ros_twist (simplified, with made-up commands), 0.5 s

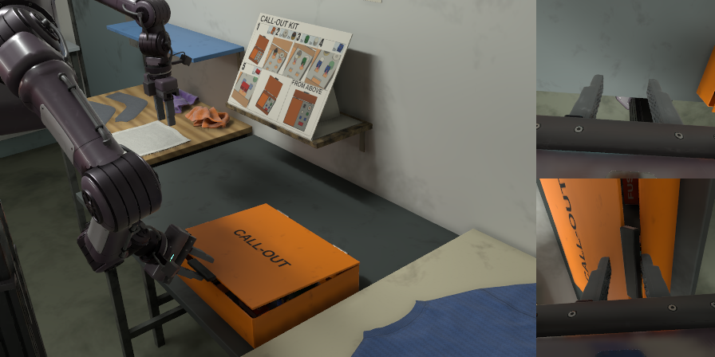R 328 -159 896, 70 21 -68, -66 -19 -73, 34. L 366 315 1072, 1 0 -100, 27 -96 0, 50. Base. Camera 135 -1228 1646, 28 85 -45, 94 -34 -6

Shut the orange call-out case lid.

right_twist: {linear: {x: -0.001, y: 0.000, z: -0.037}, angular: {x: 0.00, y: -0.02, z: -0.02}}
right_gripper: {position: 0.034}
left_twist: {linear: {x: 0.000, y: 0.000, z: 0.000}, angular: {x: 0.00, y: 0.00, z: 0.00}}
left_gripper: {position: 0.050}
cmd_vel: {linear: {x: 0.000, y: 0.000}, angular: {z: 0.000}}
